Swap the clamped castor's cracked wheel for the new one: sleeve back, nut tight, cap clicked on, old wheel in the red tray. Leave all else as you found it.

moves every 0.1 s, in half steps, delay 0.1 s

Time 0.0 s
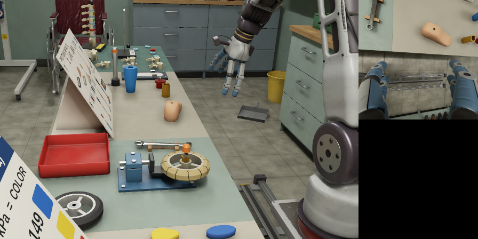C523 R541595561470594516476476594126t518426647i518574647m482574647r482426647e581491470

hold
R494498496502494499500t500504500i500496500m500496500r500504500
R481496489503488496500t500507500i500493500m500493500r500507500
R464492478504474495500t500510500i500490500m500490500r500510500
R449490465507462492500t500510500i500490500m500490500r500510500
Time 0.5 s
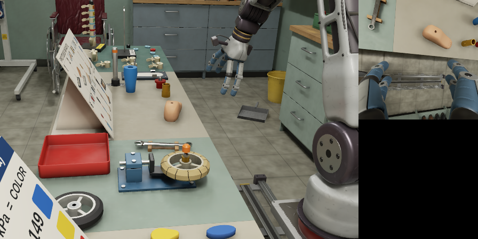C523 R538595559471594516470475592120t518432647i518568647m482568647r482432647e580491470

R435484452511450490500t500509500i500490500m500490500r500510500
R425482442512442489500t500507500i500489500m500489500r500511500
R424478435512436489500t500505500i500489500m500489500r500511500
R429478431512434489500t500505500i500489500m500489500r500511500
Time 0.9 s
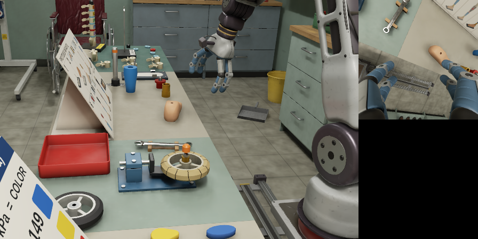C523 R525591549472595513438472573096t518443647i518555647m482555647r482445647e577489465

R433476426512434489500t500506500i500489500m500489500r500511500
R439476421512436489500t500507500i500489500m500489500r500511500
R446476415513436491500t500508500i500489500m500489500r500511500
R453474412513436491500t500509500i500489500m500489500r500511500
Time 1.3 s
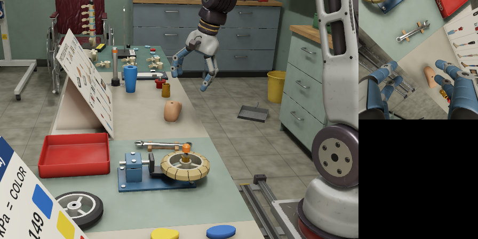C523 R512587534475596509410473535076t518450647i518542647m482542647r482458647e574487457

R458474409513436491500t500509500i500488500m500488500r500512500
R467476405513436491500t500509500i500495500m500495500r500505500
R475474403513436491500t500509500i500495500m500495500r500505500
R483474401513436491500t500510500i500496500m500496500r500504500
